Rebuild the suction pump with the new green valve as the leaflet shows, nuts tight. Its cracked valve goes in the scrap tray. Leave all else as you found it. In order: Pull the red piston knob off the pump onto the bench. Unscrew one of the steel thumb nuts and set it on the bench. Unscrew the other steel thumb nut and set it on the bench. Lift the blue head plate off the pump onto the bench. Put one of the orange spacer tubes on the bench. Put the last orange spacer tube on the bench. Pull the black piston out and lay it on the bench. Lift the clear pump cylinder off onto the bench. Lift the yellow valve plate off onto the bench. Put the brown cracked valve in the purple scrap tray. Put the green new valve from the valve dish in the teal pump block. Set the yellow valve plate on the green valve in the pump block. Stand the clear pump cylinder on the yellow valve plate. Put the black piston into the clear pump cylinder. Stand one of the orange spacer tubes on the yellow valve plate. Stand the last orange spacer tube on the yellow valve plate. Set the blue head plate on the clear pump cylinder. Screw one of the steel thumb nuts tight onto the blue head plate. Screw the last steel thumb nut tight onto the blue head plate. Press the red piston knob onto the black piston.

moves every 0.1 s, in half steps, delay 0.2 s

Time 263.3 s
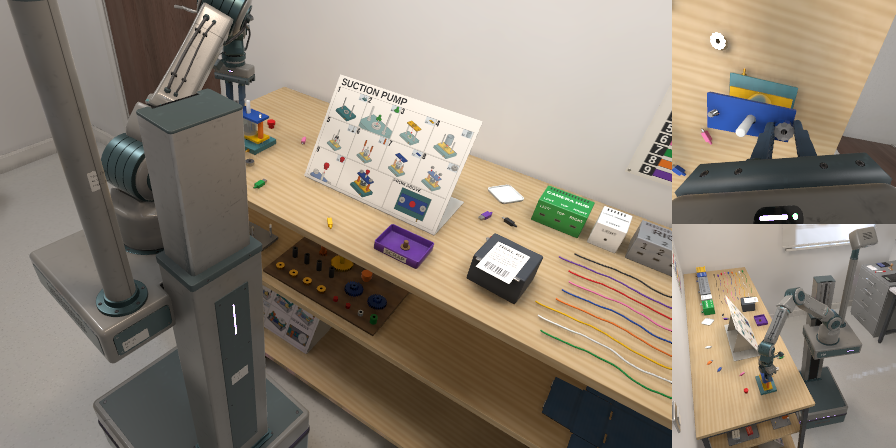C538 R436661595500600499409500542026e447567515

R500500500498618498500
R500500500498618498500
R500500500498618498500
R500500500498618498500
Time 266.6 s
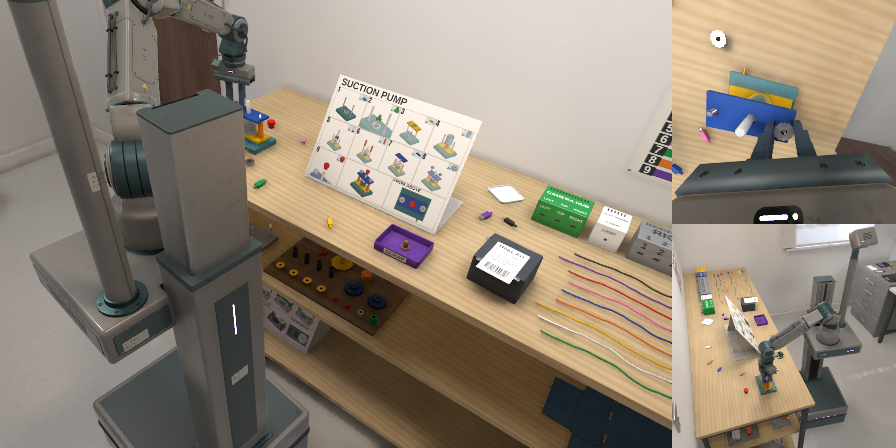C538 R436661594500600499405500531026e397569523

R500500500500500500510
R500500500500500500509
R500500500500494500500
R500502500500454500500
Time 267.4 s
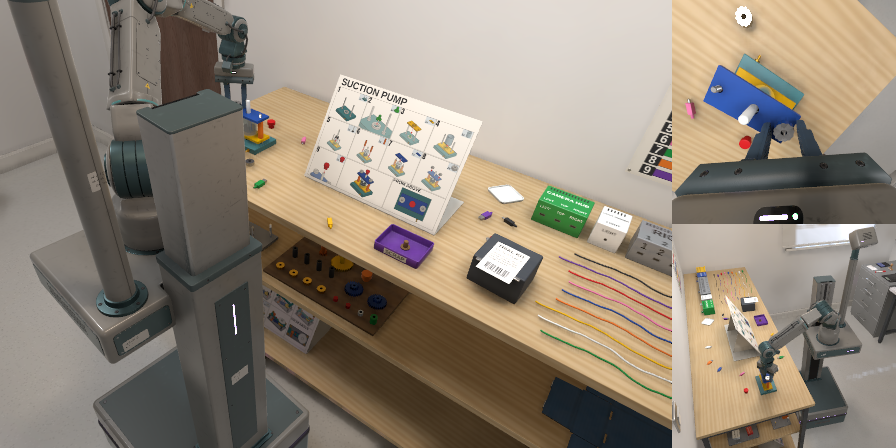C538 R436662595500600498401500486035e399568523

R500500500500382500500
R500500500502382500500
R500498498502382502500
R500498498500382502500
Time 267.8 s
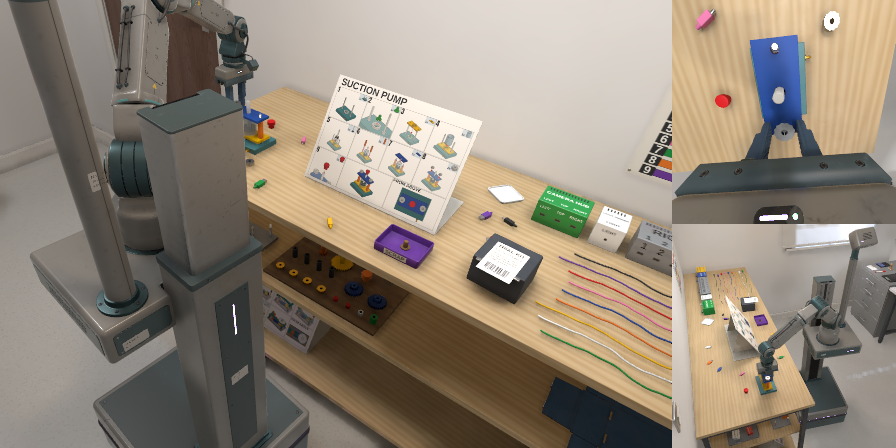C538 R436662595500600499448499414035e406565521

R500500500500382502500
R500500500502382502500
R500500500502384502500
R500498500502384500500
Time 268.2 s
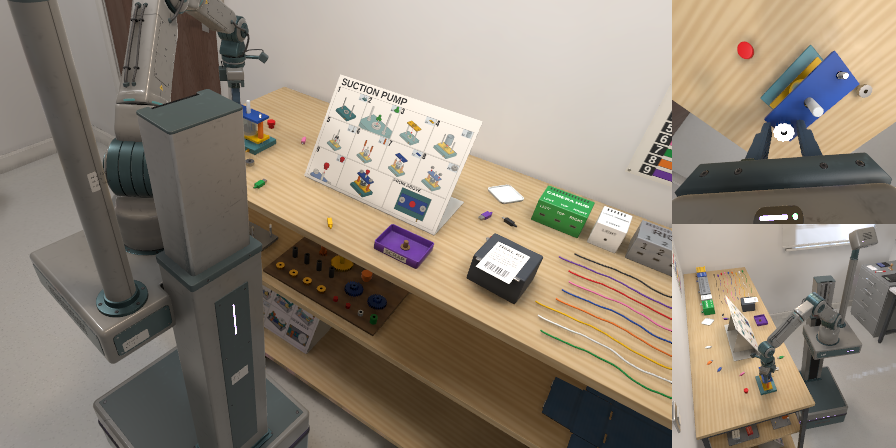C538 R436662594500600498534499406035e413563520

R500498500500382500500e538496493
R500500500500382500500
R502500500500382502500
R498500500500382502500
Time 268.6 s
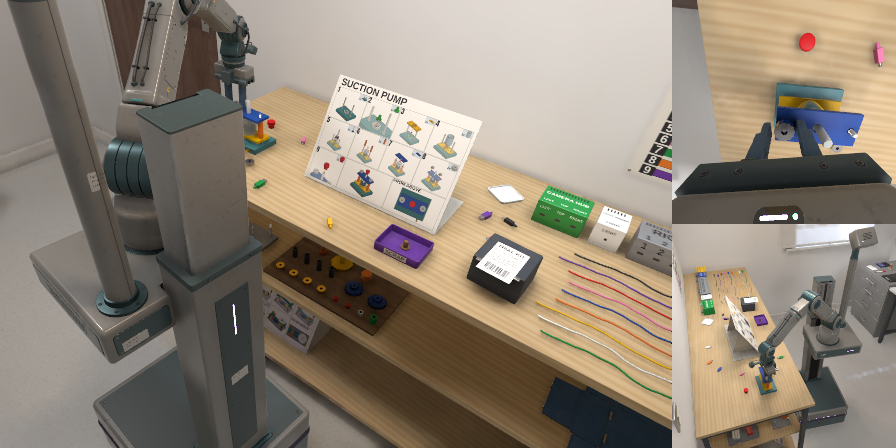C538 R436661594500600499594499466035e420562518

R500498500502382502500
R500500498502382502500
R500500498502382500500
R500500500502382500500
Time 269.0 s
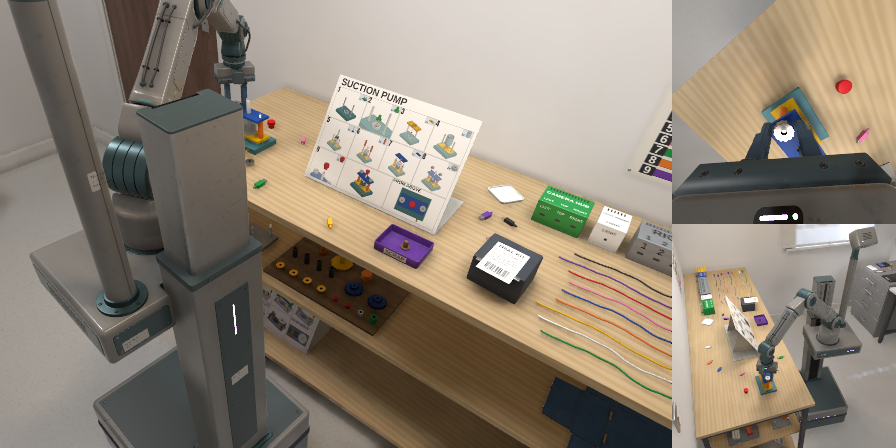C538 R436661595499600499586501552035e428562518

R500498500500382500500
R500500500500384502500
R500500500500384502500
R500500500502382500500e540512495
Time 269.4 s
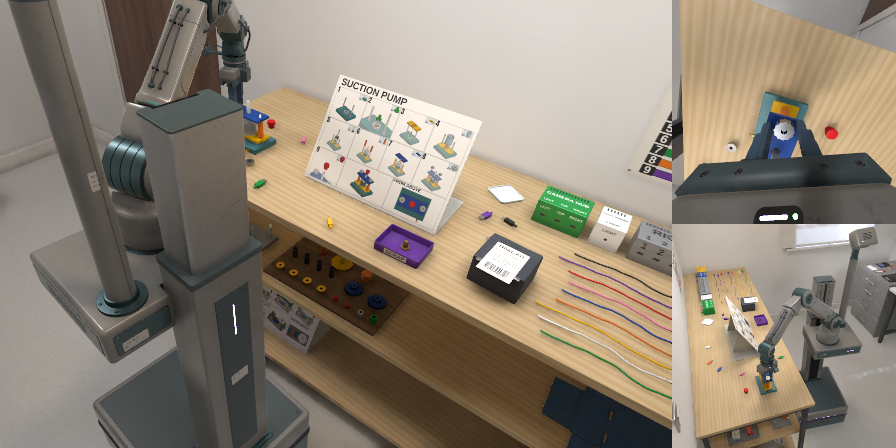C538 R436661594500600499514501599035e434563516

R500500500502382500500
R500500500502382502500
R500498500500382502500
R500498500500382502500
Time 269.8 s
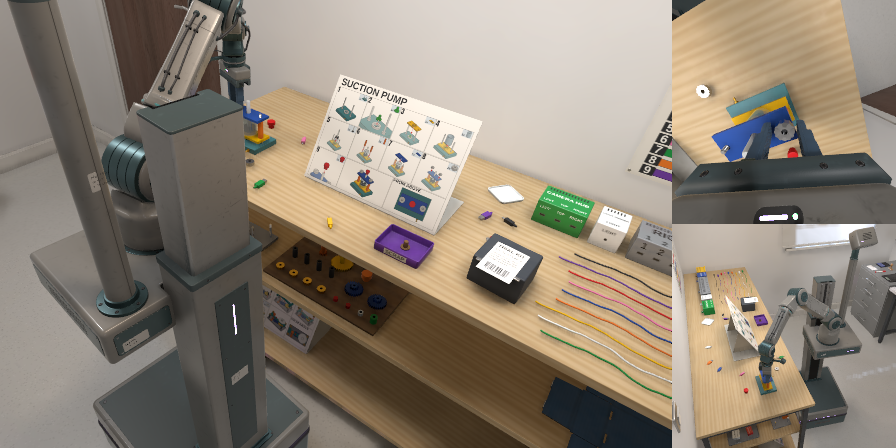C538 R436661594500600499433501574035e442566516

R500500500502388502500
R500500500502428500500
R500500498500472500500
hold
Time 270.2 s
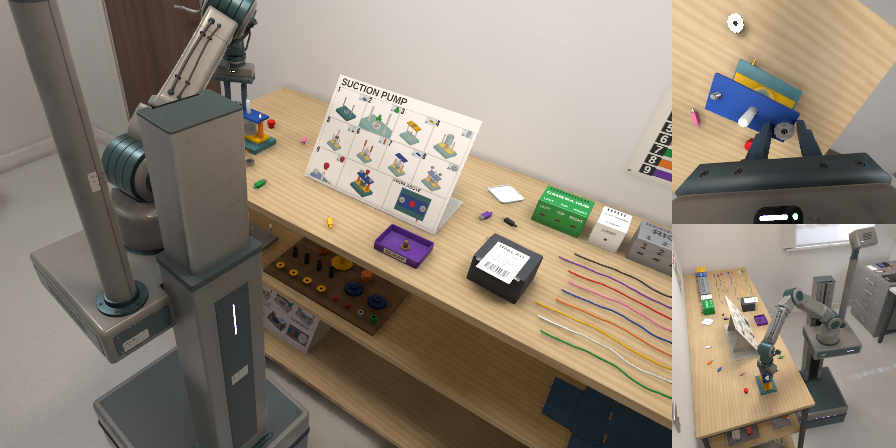C538 R436661595500600499400500500035e450569515

hold
R500500500500502500465
hold
hold
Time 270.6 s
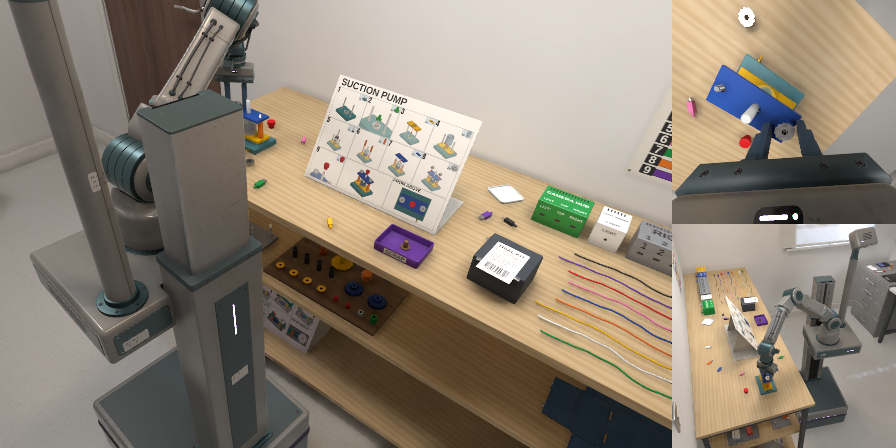C538 R436661594500600499400500495035e450569515

hold
R500500500500504500500
R500500500500544500500
R500500500500590498500
R500502500498614498500
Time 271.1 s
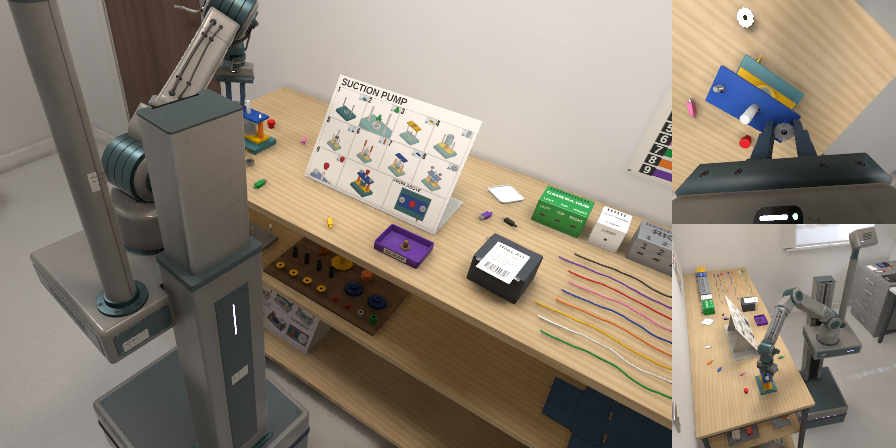C538 R436661594500600499400500496027e450569515

R500502500498618498500
R502502500498618498500
R502502500498618498500e471490505
R502502500498618498500
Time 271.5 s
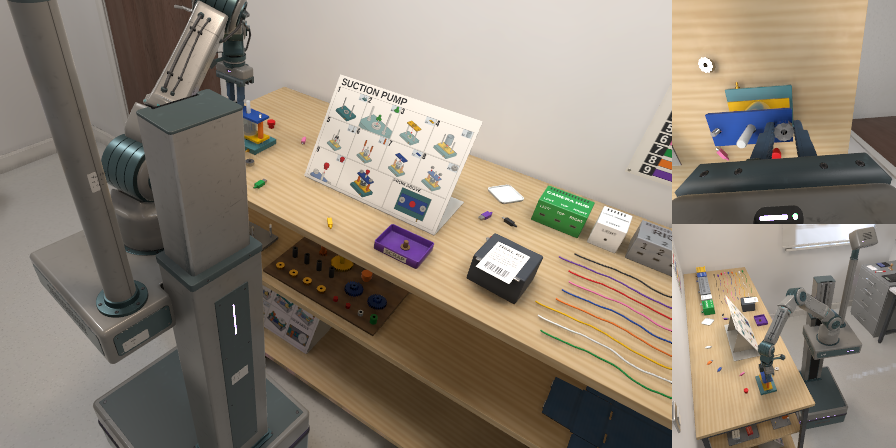C538 R436661594499600499425500567027e444566515

R502502500496618497500
R502502500496618497500
R500502500496618497500
R500502500496618499500
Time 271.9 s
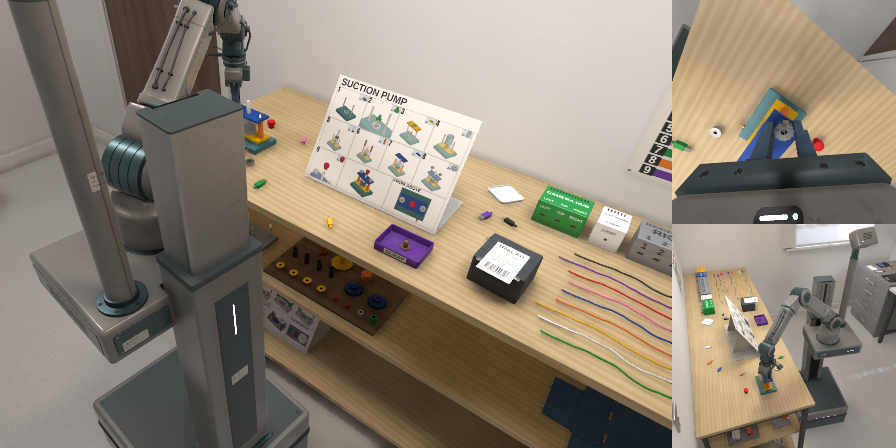C538 R436661595499600500504500600027e437563516

R500502500498616500500
R500502498498616500500
R500504498498618500500
R500504498496618499500
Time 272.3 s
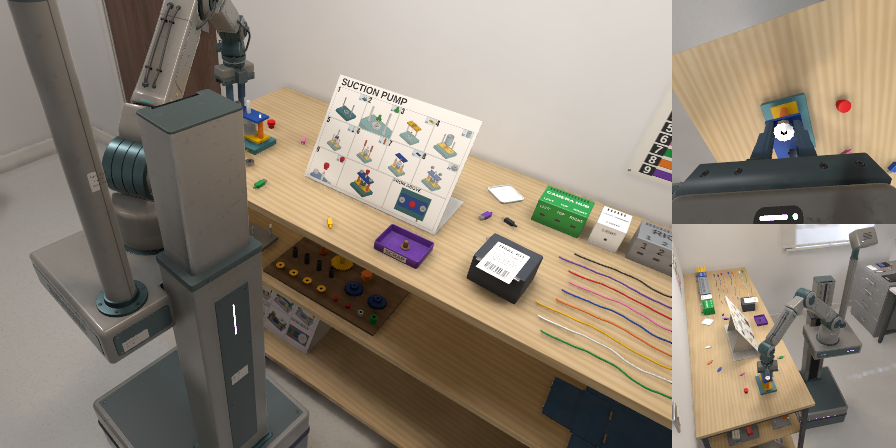C538 R436661595500600499580501560027e429562517

R500504498496618499500
R500504498498618500500e474504507
R500504498498618498500
R500504500498618498500
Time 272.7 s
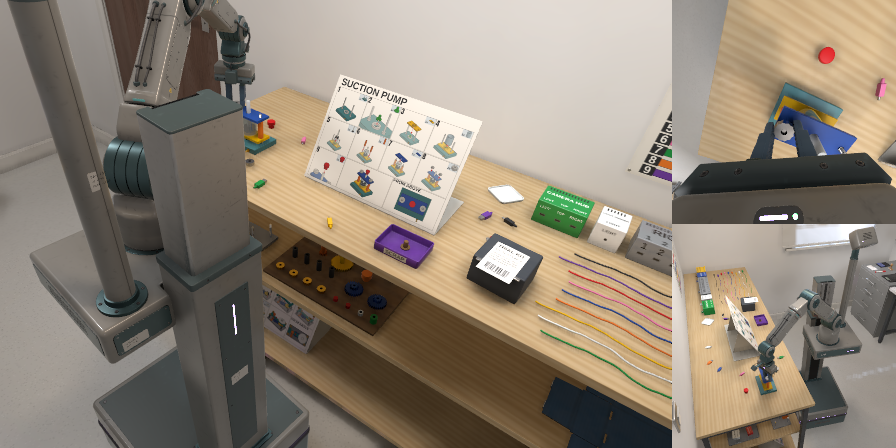C538 R436661595499600499597500477027e422562518

R500504500498618500500
R500504500498618500500
R500504500496618499500
R500504500496618499500
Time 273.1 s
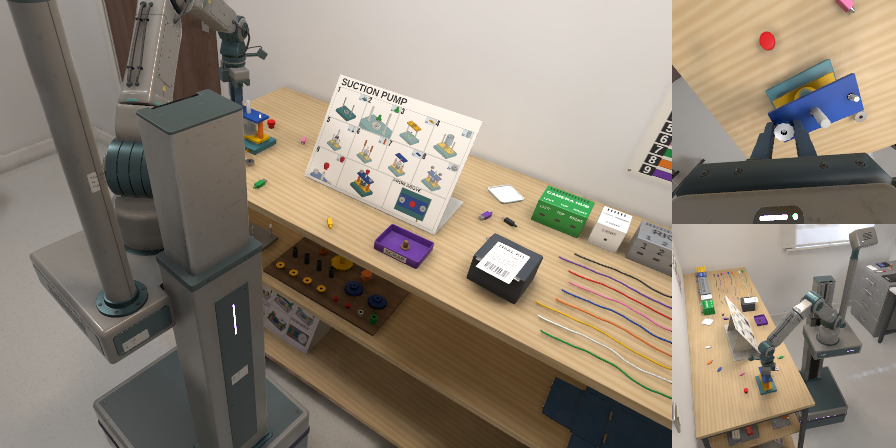C538 R436661595499600500543500410027e415563519

R498506500496618497500
R500506500498618498500
R500506500498618500500
R500506500498618500500
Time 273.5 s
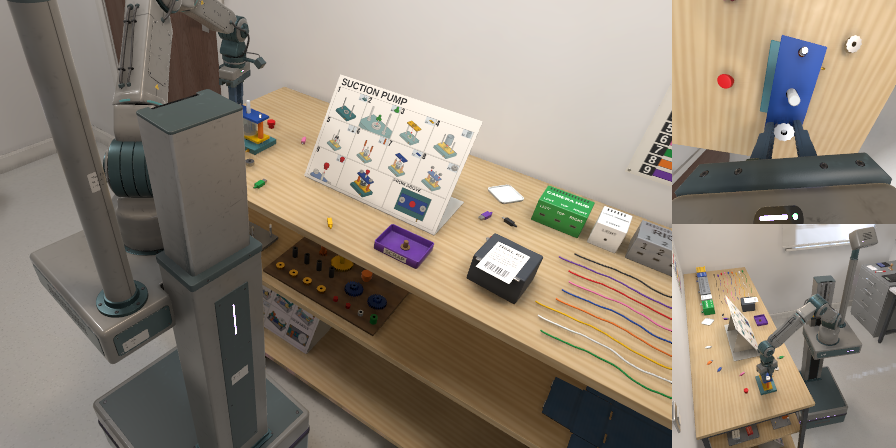C538 R436661594499600499458499409027e408564521

R500506502496618499500
R500506502496618499500e471518511
R500506502498612500500
R500506502500572498500
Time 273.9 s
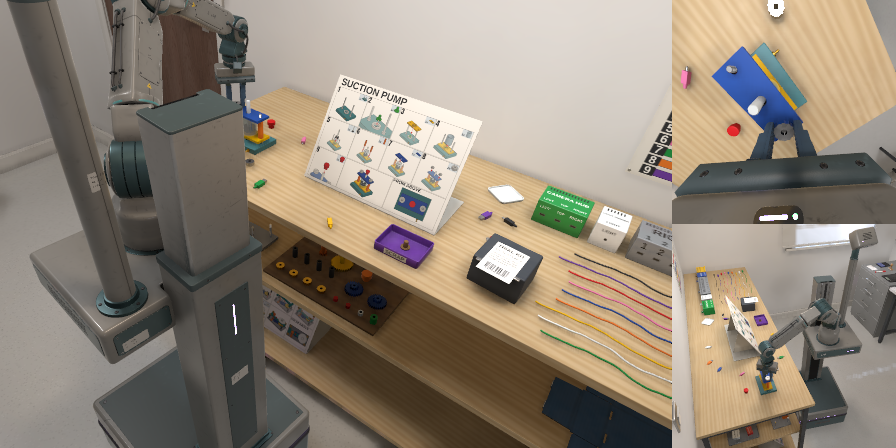C538 R436661594499600499403499476027e400567523

R500506502500528498500
hold
hold
R500500500500500500500
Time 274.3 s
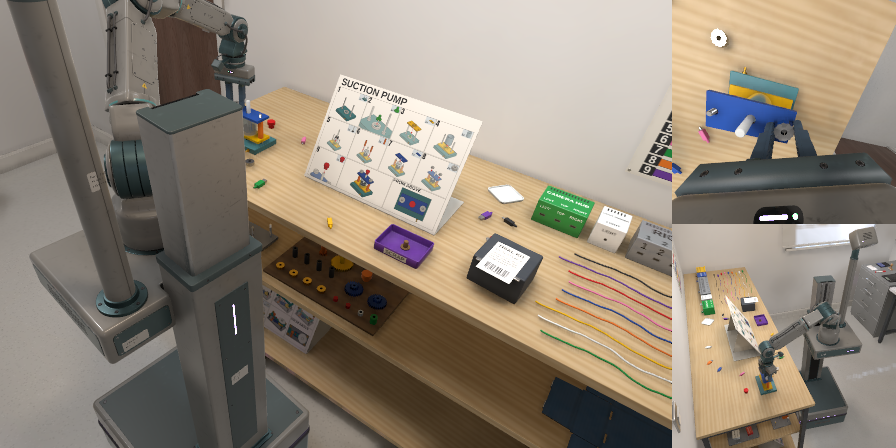C538 R436661594500600499405500530027e396569524

hold
hold
hold
R500500500500500500510
R500500500500500500508
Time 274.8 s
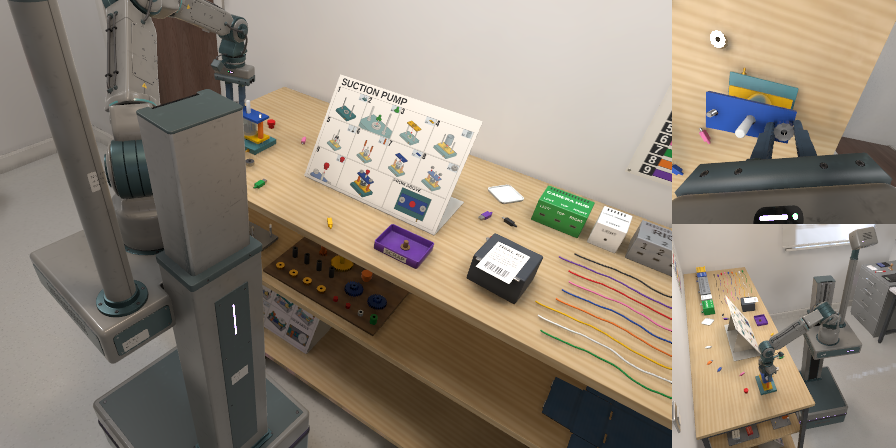C538 R436661594500600499405500531027e396569523

R500500500500498500500
R500502500500462500500
R500504500500416500500
R500504500500388500500
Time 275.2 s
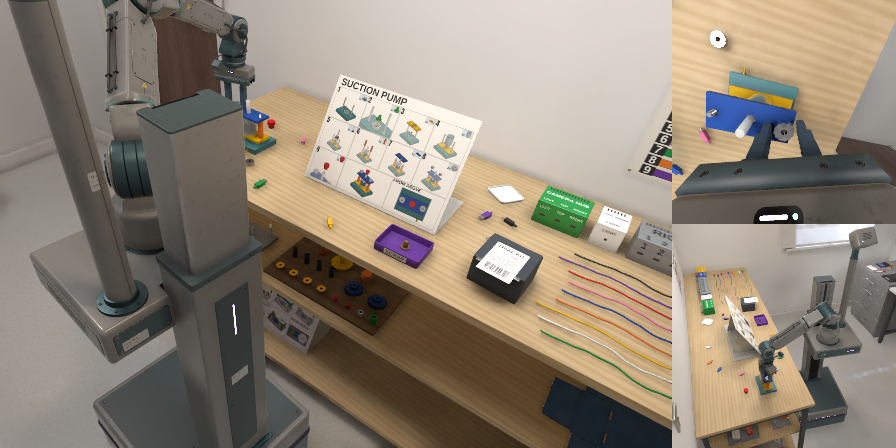C538 R436661594500600499405500530035e396569523

R500502500500382502500
R500502502502382502500
R500500500502382502500
R498500500502382502500
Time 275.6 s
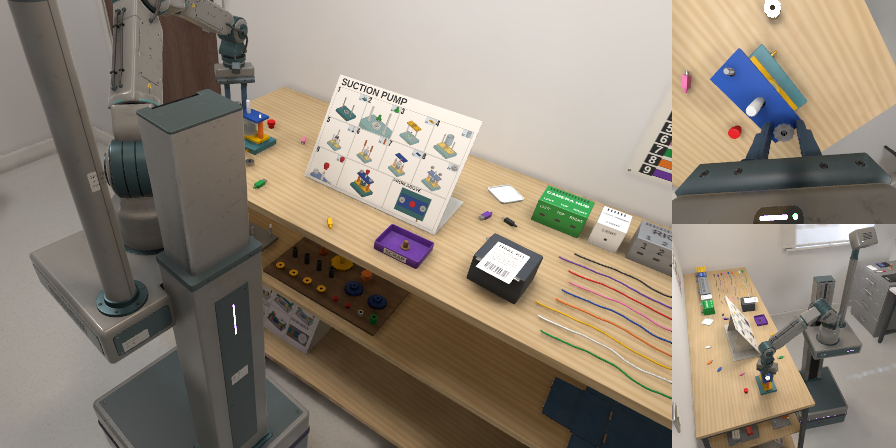C538 R436662594500600498409499458035e402567522

R500500502502382500500
R500500500500382500500
R500500500500382502500
R500500500500382502500
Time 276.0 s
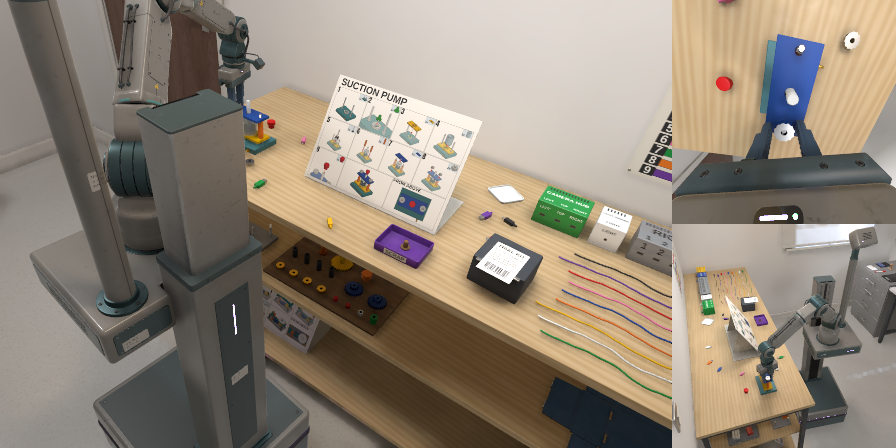C538 R436662595500600499475499403035e409564521

R500500500502382502500
R498500500502382502500
R500500500502382500500
R500498500500382500500e538498493
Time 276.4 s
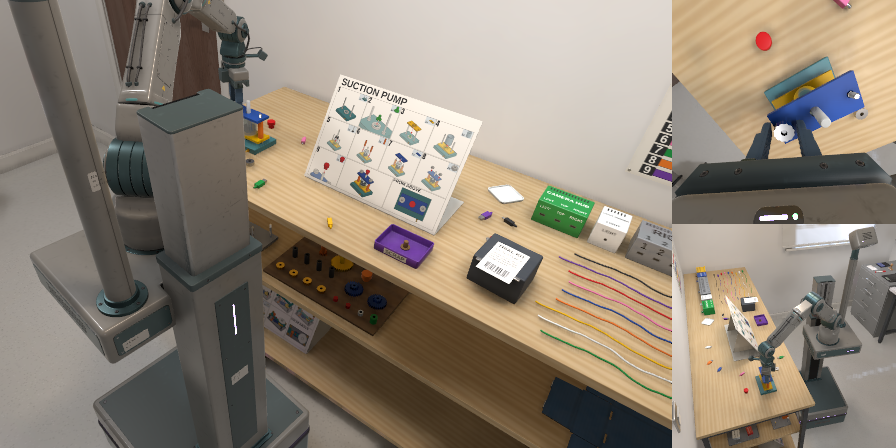C538 R436662595500600499559499419035e416563520

R500498498500382500500
R502498498500382502500
R500500500500384502500
R500500500502384502500
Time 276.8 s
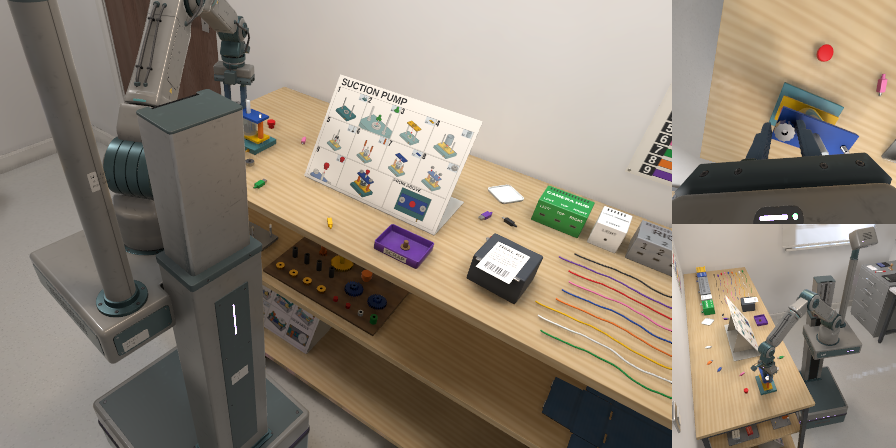C538 R436662595500600499600500495035e424562518

R500500500502382502500
R500500500502382500500
R500500500500382500500
R500500500500382500500
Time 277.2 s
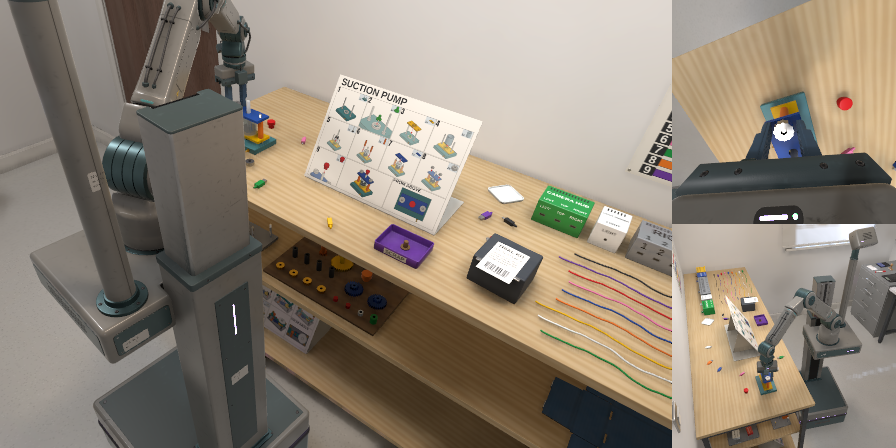C538 R436662594499600499568501574035e431563517

R500500500502382502500
R500500498502382502500
R500498498500382502500e542512496
R500500500500382500500
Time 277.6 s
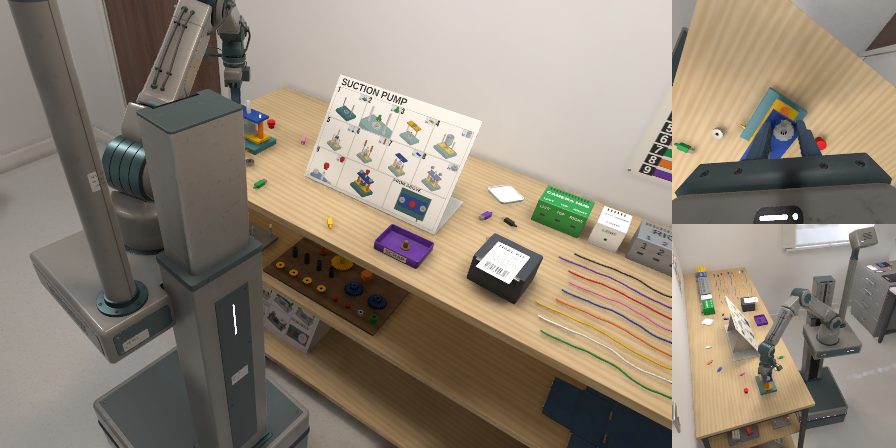C538 R436662595500600499486501599035e438564516

R502500502502384500500
R500500500502384502500
R500500498500384502500
R500500500500416502500
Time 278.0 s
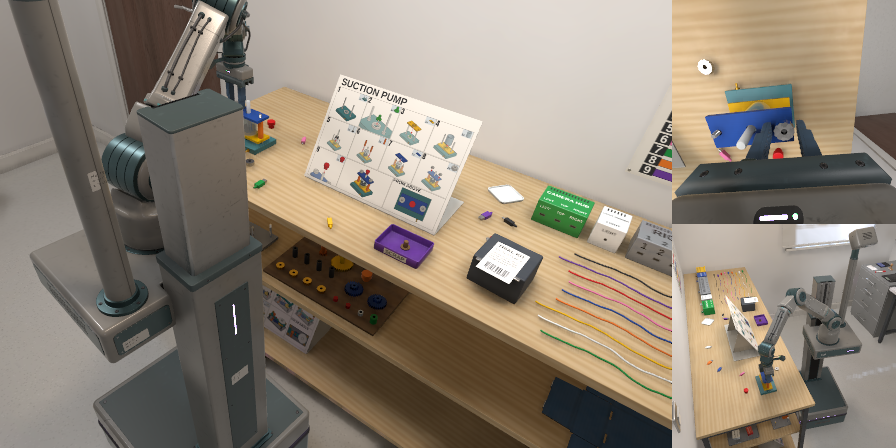C538 R436662595500600499415501552035e445567516

R500500500500464500500
hold
hold
R500500500500502500465
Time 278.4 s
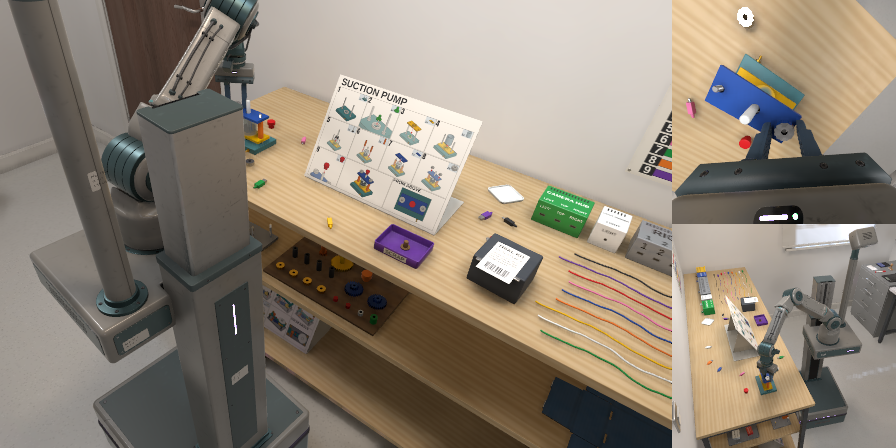C538 R436662595500600498400500495035e450569515

hold
R500500500500500500500
hold
hold
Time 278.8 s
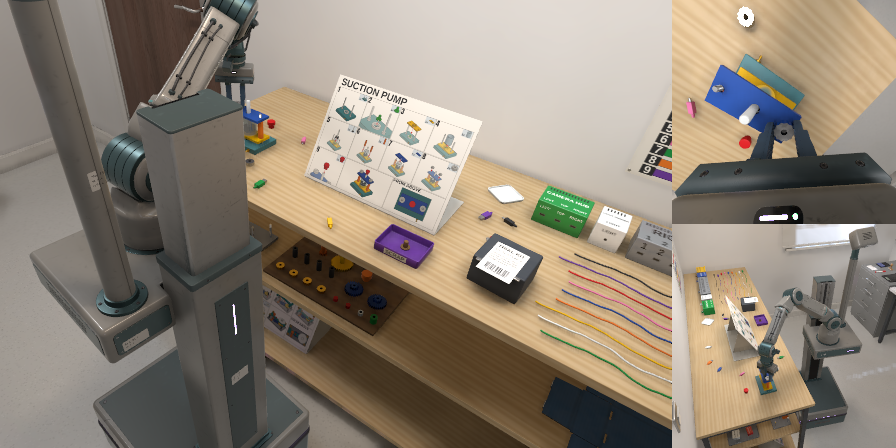C538 R436662595500600498400500495026e450569515

R500500500500534500500
R500500500500580500500
R500500500500606500500
R500500500500612498500
R500500500498612498500
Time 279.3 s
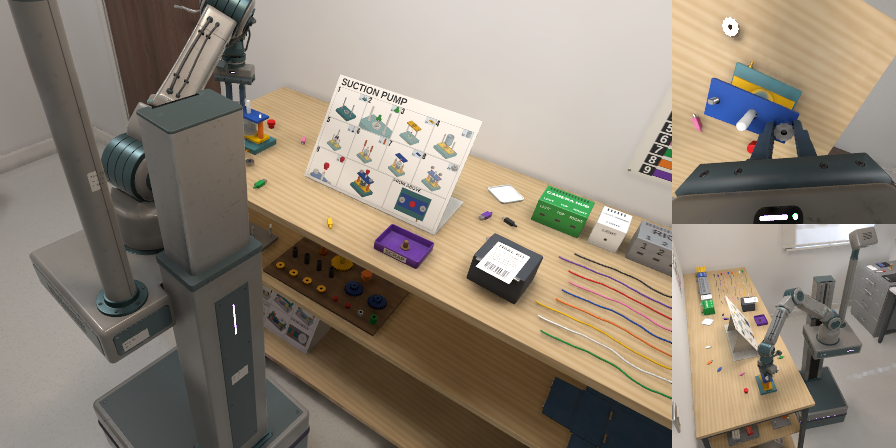C538 R436662595500600499403500523026e448568516

R500500500498612498500e473492503
R500500500498612498500
R500500500498612498500
R500500500498612498500
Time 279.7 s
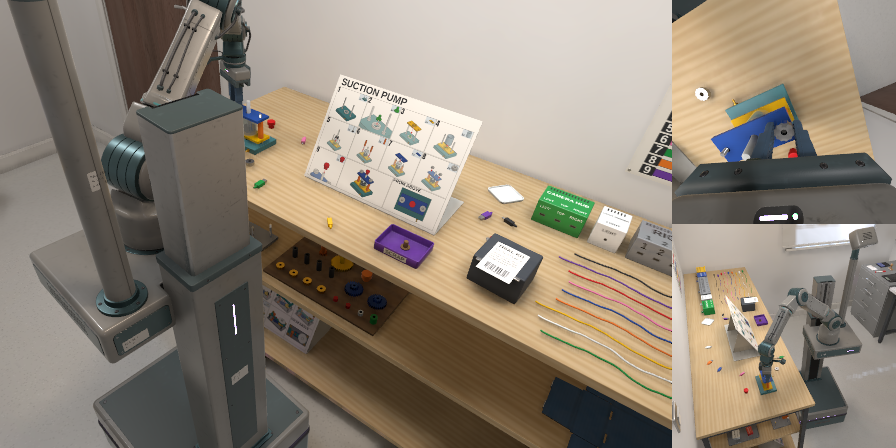C538 R436662595499600499452500588026e441565516

R500500500496614497500
R500502498496614499500
R500502498498612500500
R500502498498612500500
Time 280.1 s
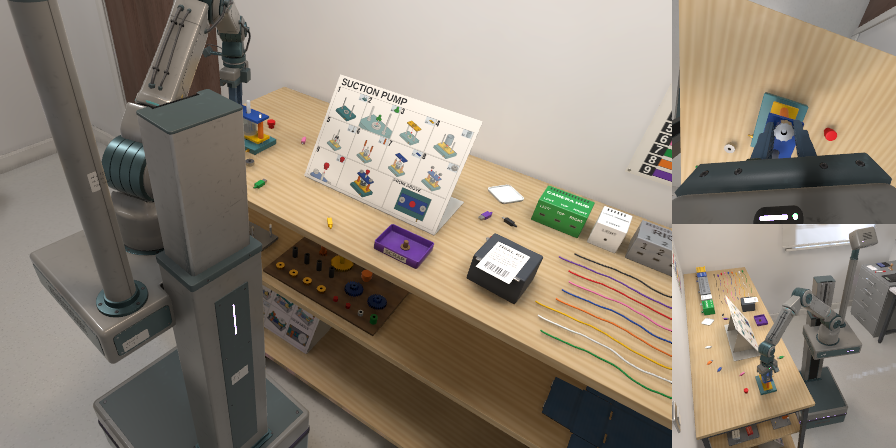C538 R436662595500600499534501594026e434563517

R500502498498612500500
R500502498498612500500
R500502498498614500500
R500502498498614500500
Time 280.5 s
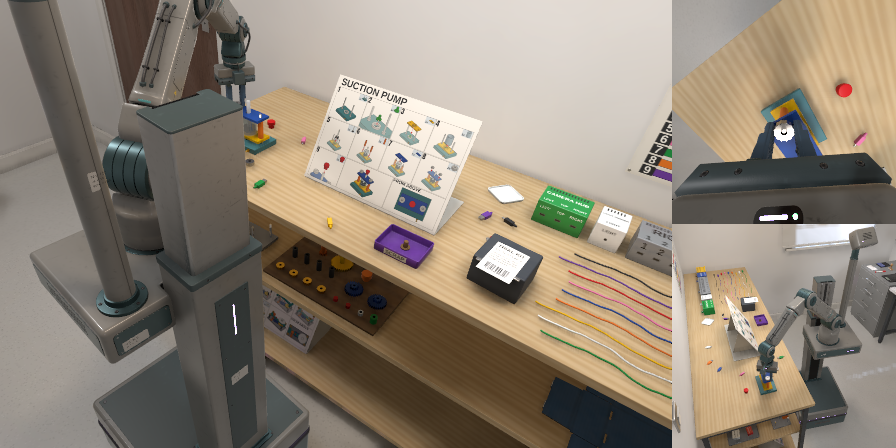C538 R436662595500600499593501537026e427562517

R500502498498612500500
R500502500498612500500
R500502500498612500500
R500504500498612500500e474506507
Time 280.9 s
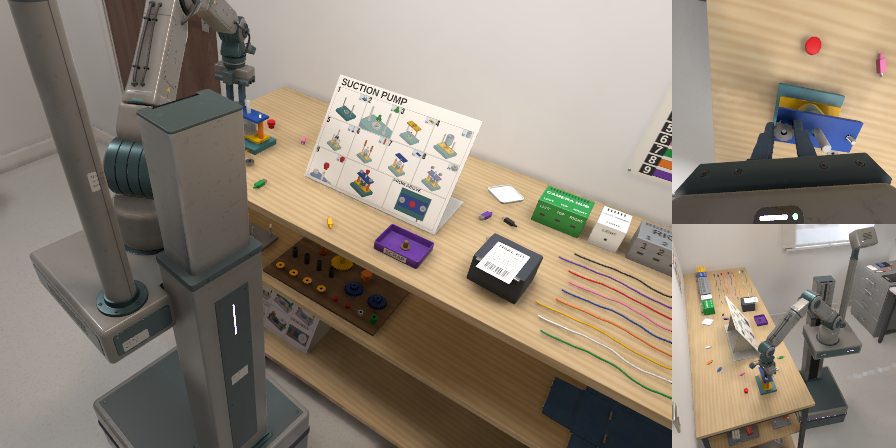C538 R436662595500600499589500455026e420562519

R498504500498614500500
R498504500498614498500
R498504500496612497500
R500504500496612499500
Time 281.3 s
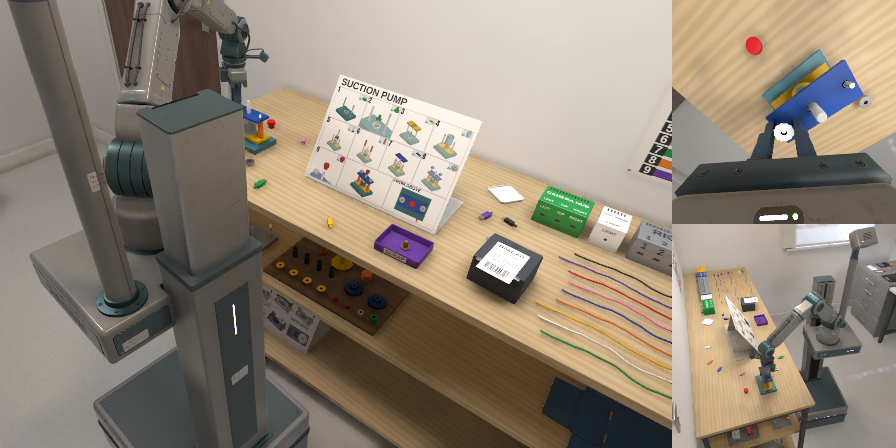C538 R436662595499600499525500403026e414563520

R500504500498612500500
R500504500498596500500
R500504500498572500500
R498504500498560500500
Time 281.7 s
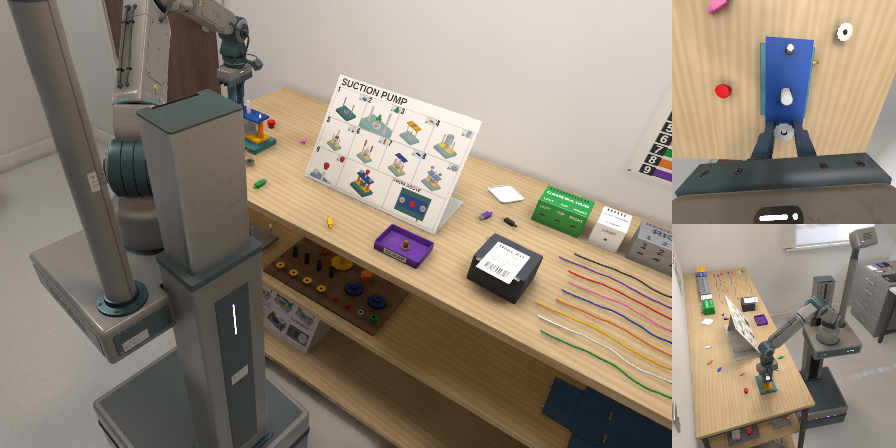C538 R436662594499600499444499417026e406565521

R500504500498556500500
R500500500500488500500
hold
hold
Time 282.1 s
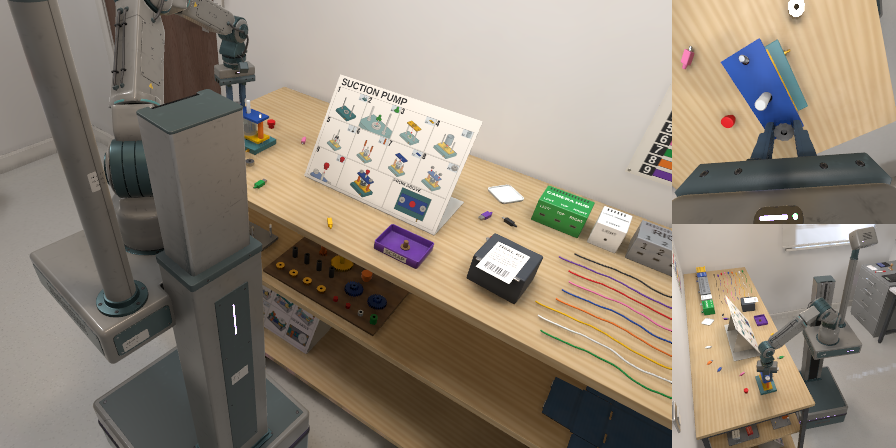C538 R436662594499600499412499452026e402567522

hold
hold
R500500500500498500512
hold
